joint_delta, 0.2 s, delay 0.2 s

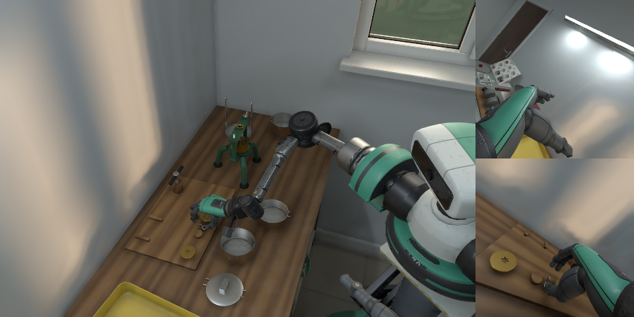R joints 59 88 -65 118 20 -81 101, 489 -513 57, 19 -32 -93, 50 -78 37, 32, tips 15 23 124, 23 71 125, 6 70 125, -10 40 66, -21 39 60. L joints 84 46 -28 108 -114 50 -81, 569 103 539, 29 -96 -4, -95 -28 -15, 96, tips 15 12 123, 21 -106 124, 4 -106 125, -13 -107 122, -28 -104 102. Torso joints 190. Base. Camera 833 303 1068, -39 -66 -64, -86 51 0

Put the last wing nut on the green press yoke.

R490480494479483507509499t500500500m500499500r500500500l500500500 B500500500
